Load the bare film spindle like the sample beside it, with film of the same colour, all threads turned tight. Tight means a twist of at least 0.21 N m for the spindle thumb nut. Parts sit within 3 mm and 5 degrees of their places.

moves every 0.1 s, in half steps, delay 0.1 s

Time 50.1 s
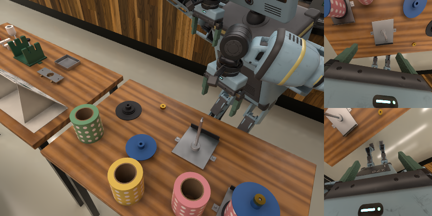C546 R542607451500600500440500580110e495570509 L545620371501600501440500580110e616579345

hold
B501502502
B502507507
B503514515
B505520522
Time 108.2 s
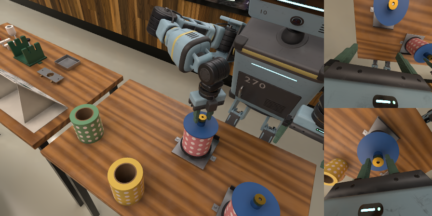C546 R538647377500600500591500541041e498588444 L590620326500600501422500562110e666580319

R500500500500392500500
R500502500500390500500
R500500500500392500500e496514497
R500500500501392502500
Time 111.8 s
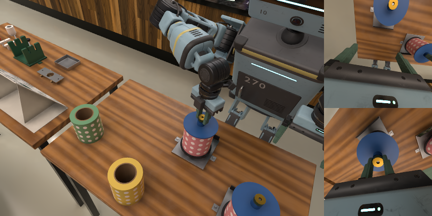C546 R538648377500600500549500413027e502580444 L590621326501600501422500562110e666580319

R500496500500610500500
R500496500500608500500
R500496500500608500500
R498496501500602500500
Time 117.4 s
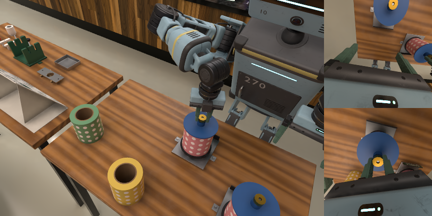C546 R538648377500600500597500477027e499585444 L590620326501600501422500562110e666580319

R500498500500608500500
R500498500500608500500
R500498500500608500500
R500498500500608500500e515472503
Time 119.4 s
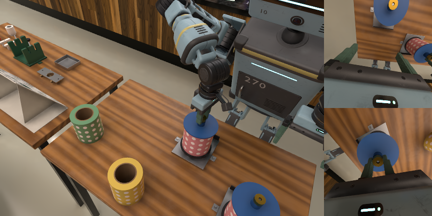C546 R538647377500600499439500420036e507571445 L590620326500600501422500562110e666579319

R499498503500394500500
R498504501503392501500
R500502500501390502500
R502500499500390500500e489522497
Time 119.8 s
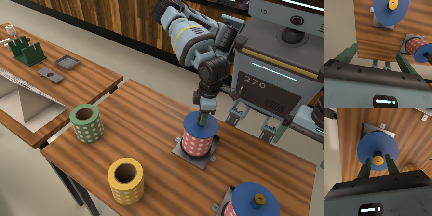C546 R538647377500600500506500400041e504576445 L590621326501600501422500562110e666579319

R500500500500392500500
R501500502500392500500
R500500500500390500500
R500502500501392502500e492518498
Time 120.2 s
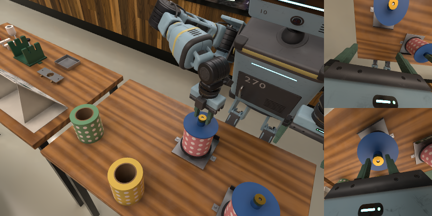C546 R538647377501600500577500436041e501582445 L590620326500600501422500562110e666579319

R500502500498392501500
R500500500500392500500
R500500500500392500500
R500500500500392500500e495516496
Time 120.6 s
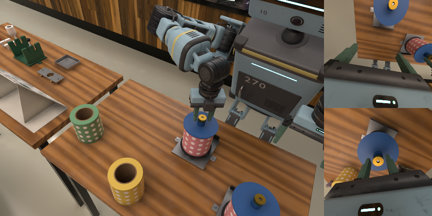C546 R538647377500600500599500513041e499587444 L590620326500600501422500562110e666580319

R500500500500392500500
R500500500500392500500
R500500500500390500500e495516498
R500500500498392501500
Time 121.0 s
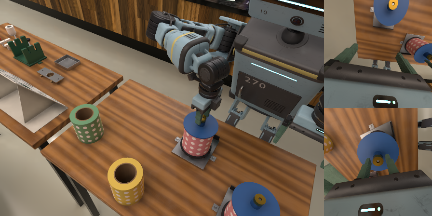C546 R538647377500600500558500581041e497591443 L590620326500600501422500562110e666580319

R500500500500392500500
R501502502501392502500
R500500500500392500500e498512496
R502500499500392500500
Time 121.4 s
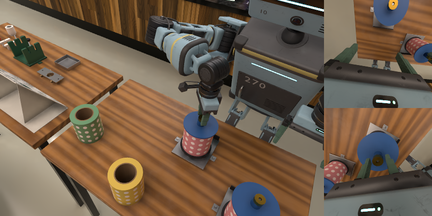C546 R538647377500600500480500598041e496595443 L590621326501600501422500562110e666580319

R500500500500392500500
R500500500500392500500
R500500500500392500500e500508496
R500500500501406502482
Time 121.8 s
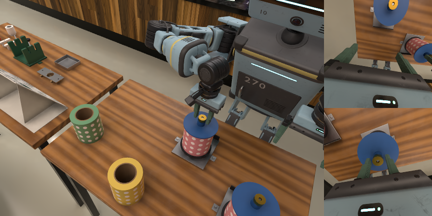C546 R538647377501600500415501553041e495599442 L590620326500600501422500562110e666580319

R500500500500482500500
R500500500500566500500
R500500500500604500500
R500500500500610500500e502482504
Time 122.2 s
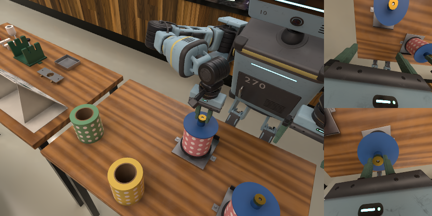C546 R538647377500600500418500558029e495599442 L590620326500600501422500562110e666580319

R500500500500612500500
R500500500500610500490e505480504
R498500501500610500500
R498500501500612500500
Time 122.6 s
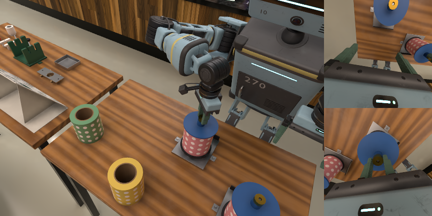C546 R538647377500600500488500599029e496595442 L590621326501600501422500562110e666580319

R498500501500612500500e505480504
R498500501500610500500
R498500501500610500500
R498498501500610500500e507476505
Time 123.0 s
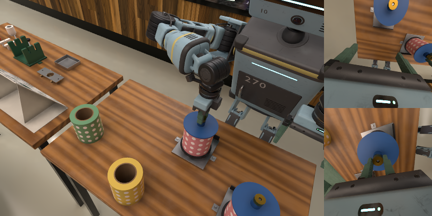C546 R538647377500600500573500568029e497591443 L590621326501600501422500562110e666579319

R498498501500612500500
R498498501500612500500
R498498501500612500500
R498498501500610500500e508474507
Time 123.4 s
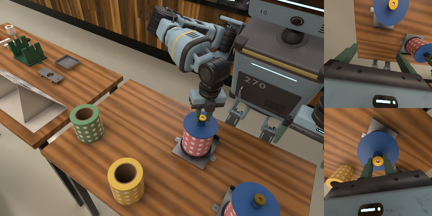C546 R538647377500600500600500502029e499587444 L590620326500600501422500562110e666580319

R498498501499612498500
R500498500500606500500
R500498500500566500500
hold
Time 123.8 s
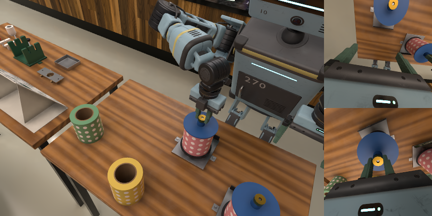C546 R538647377500600500573500432028e500583444 L590620326500600501422500562110e666579319

R498498501500504500500
R498498501500502500494
R500498500500510500500
R500498500500546500500e508482502
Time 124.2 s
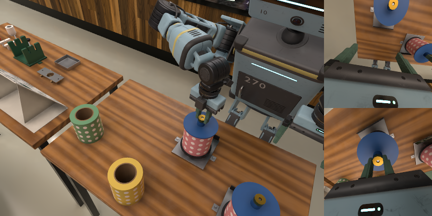C546 R538647377500600500570500429027e500582444 L590620326501600501422500562110e666580319

R500498500500584500500
R498498501500602500490
R498500501499600498490
R500500500500564500490
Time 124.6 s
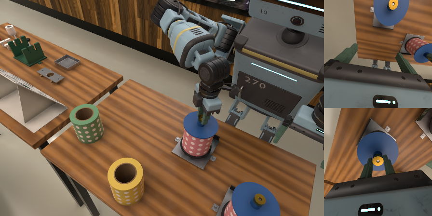C546 R538647377500600500518500402029e502578445 L590620326500600501422500562110e666579319

R500500500500524500500
hold
hold
R500500500500502500504
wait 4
R500502500
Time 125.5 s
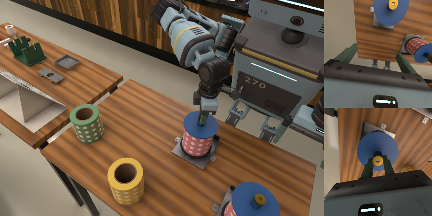C546 R538647377500600500499500400027e503577445 L590620326500600501422500562110e666580319

R500504500
hold
hold
R500504500500500500523
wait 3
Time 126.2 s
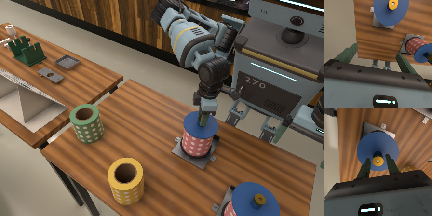C546 R538648377500600500500500400049e503577445 L590621326501600501422500562110e666580319

hold
hold
R500494500
R500482500
R501464502
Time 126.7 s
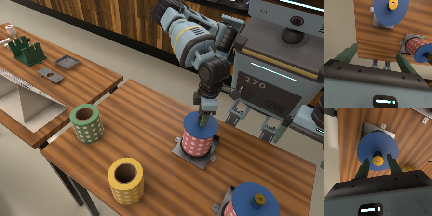C546 R538647377500600500499500400050e503577445 L590620326501600501422500562110e666580319

R502442504e510474515
R506432515500500500530e509472525
R514432535e493492533
R519444556e478514539
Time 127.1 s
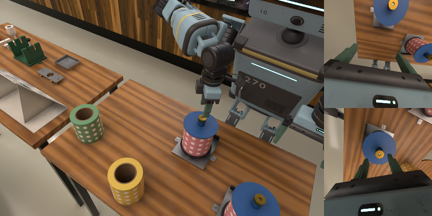C546 R539634380500600500500500400060e505572448 L590620326500600501422500562110e666579319

R521460564e479516541
R519474556e482514535
R515482540e489510522
R509490520e494506510
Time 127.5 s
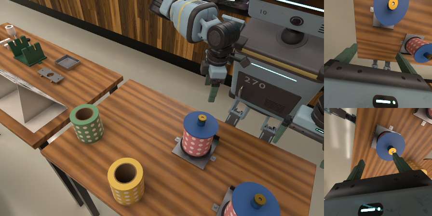C546 R543626392500600499500499400080e501575456 L590620326500600501422500562110e666580319

hold
R500500500
hold
hold
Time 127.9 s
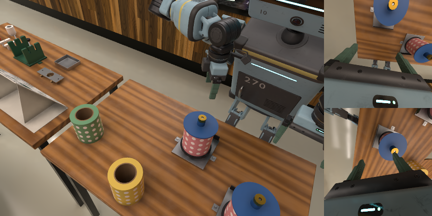C546 R543625394500600500500500400080e500576457 L590620326500600501422500562110e666580319

hold
hold
hold
hold
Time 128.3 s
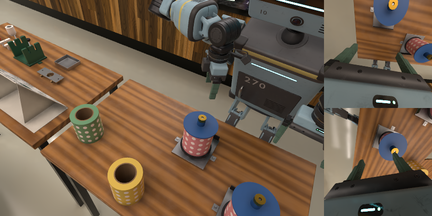C546 R543625394500600500500500400080e500576457 L590620326500600501422500562110e666580319

hold
hold
